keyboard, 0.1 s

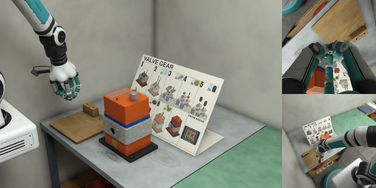R -283 562 1207, 9 98 19, 76 -19 62, 9, tips 0 -8 146, 11 -4 145, 9 12 147, -8 13 147, -10 -3 148. Base. Camera 755, -1 42 91, 100 1 0

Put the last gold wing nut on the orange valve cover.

> d12 r18 s5 i2 q6 l4 x9
